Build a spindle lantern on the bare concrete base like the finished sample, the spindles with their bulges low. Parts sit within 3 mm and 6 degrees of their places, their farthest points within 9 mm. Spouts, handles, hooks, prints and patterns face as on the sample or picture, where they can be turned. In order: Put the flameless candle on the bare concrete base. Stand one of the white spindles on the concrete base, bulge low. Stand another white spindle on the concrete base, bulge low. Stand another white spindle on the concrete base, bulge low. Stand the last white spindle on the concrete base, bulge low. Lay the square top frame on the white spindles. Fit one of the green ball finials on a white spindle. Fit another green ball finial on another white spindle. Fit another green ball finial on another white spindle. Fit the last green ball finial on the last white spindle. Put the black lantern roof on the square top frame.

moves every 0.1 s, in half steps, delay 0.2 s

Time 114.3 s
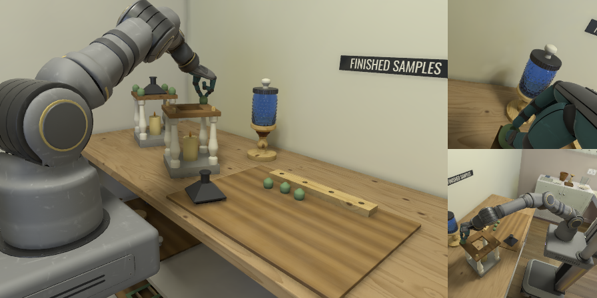C517 R485536517492590542598500518001t514529603i513548604m506537555e463493412

Rt501500500i500499500
R503494499t500501500
R503486497t499500500i501500500m500500499
R508472490t499499500i500501500m500500499
R517458476500502500500t500497500i500504500m500500501
R539454452498504499500t499490501i499511501m500500504
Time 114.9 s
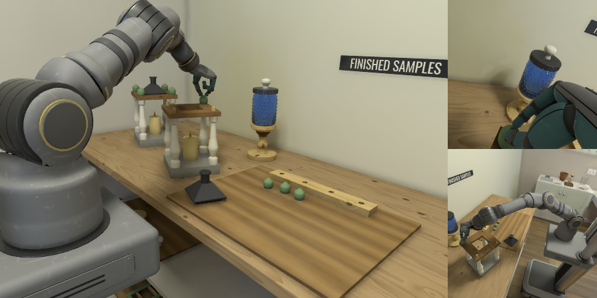C517 R485535517492590542598500518001t514529603i514548605m506537555e463493411

R564458430496508499500t499484501i499516501
R588474411496510500500t499485501i499515501m500500504
R602492401496510500500m500500504
R606514396494510500500t500495500i500505500
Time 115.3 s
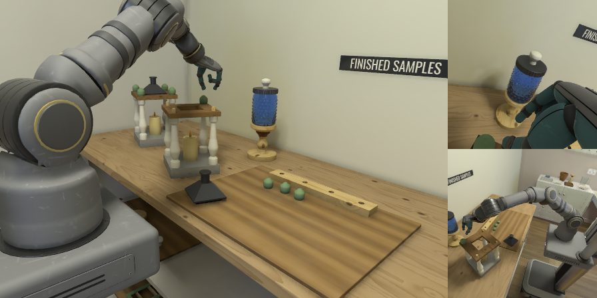C517 R493529509494591541599500515021t513516605i513563606m506537559e468486404

R606530392494510500500
R599546392494510500500
R591560391496510500500
R578576392496510500500
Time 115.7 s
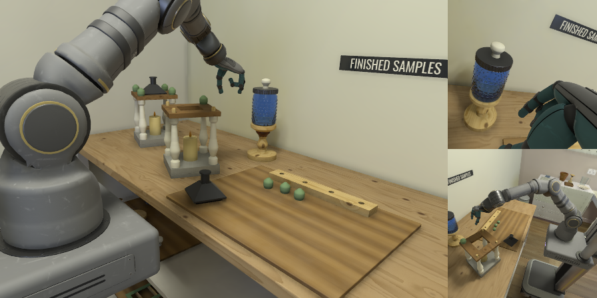C517 R509532493496592539599500510028t513512605i513567606m506537562e474480393

R567590393496510500500
R556600395496508500500
R549606396496506500500
R544610397496506500500
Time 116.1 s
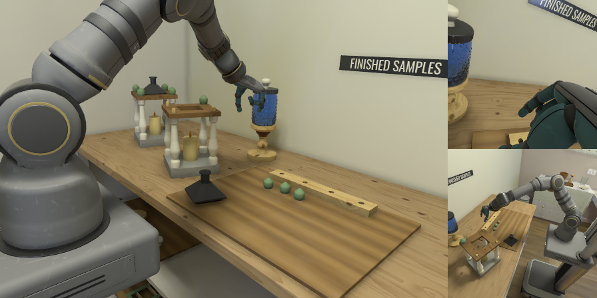C517 R521545477498593537600500505028t513512605i513567606m506537562e477476384

R541612400496506500500e520506473
R538612403e525514479
R536606413496504500500e529520485
R529588432
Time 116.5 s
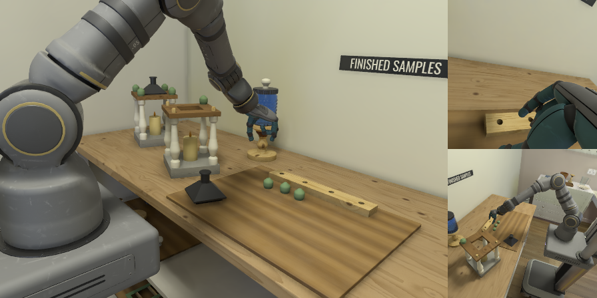C517 R528562462499594535600500502028t513512605i513567606m506537562e480477380

R521566454
R512540473
R505520487500502500500
R502506494
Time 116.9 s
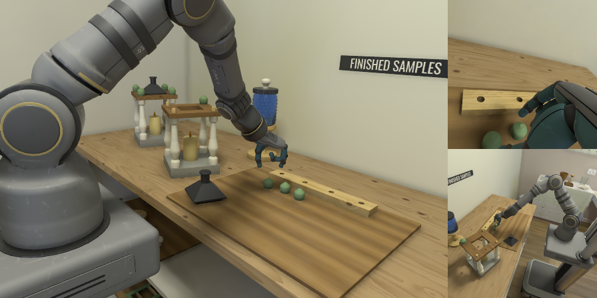C517 R532574453500594534600500501028t513512605i513567606m506537562e484480379

hold
hold
R502514507
R501528515
R500550523
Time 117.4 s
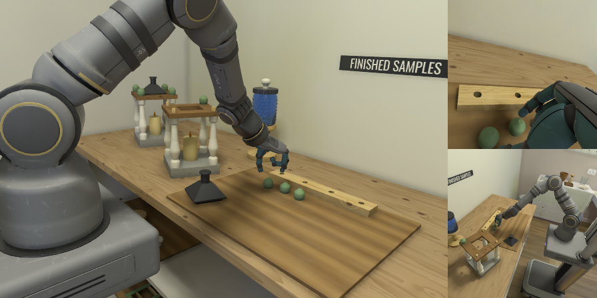C517 R532574452500594534600500500028t513512605i513567606m506537562e484480379

R500564530
R500560528
R498546523
R500528513
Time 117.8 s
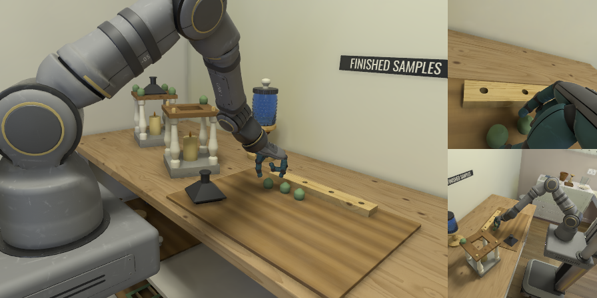C517 R532582456500594534600500500028t513512605i513567606m506537562e487487383

hold
hold
hold
hold
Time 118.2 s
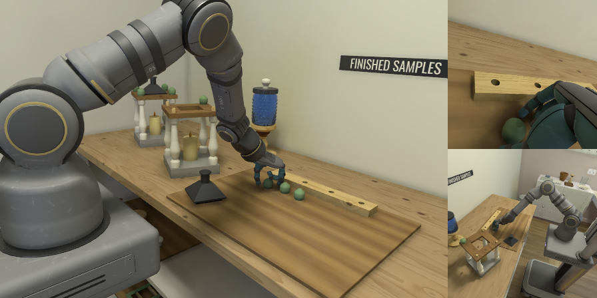C517 R532587458500594534600500500028t513512605i513567606m506537562e488490385

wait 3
R500500500
hold
hold
Rt500507500i500494500
R500498500t500513500i500489500
Ri500488500
Rt500504499i500496499
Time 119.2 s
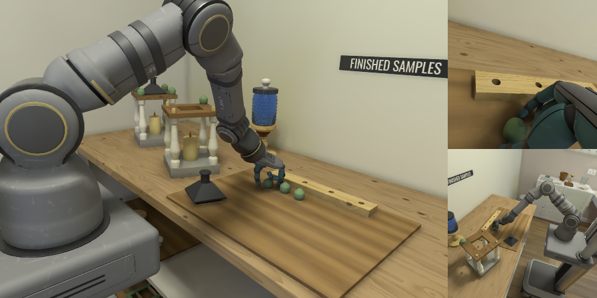C517 R532587458500594534600500500021t513516605i513563606m506537562e489490385

Rt501507498i501492498m500500499
Rt501510497i501489497m500500497
R500496500t501511498
R500490500m500500497
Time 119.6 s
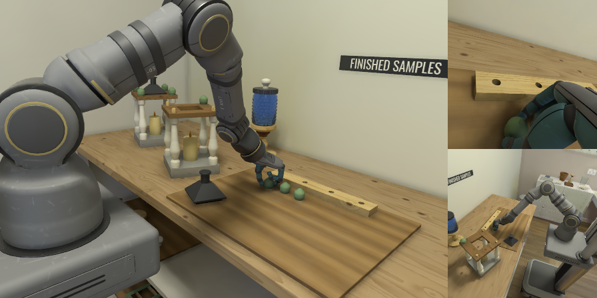C517 R532587458500594534600500500012t513522604i513557605m506537561e488490385

R500476500m500500497
R501458498
R501448498m500500497
R501448498
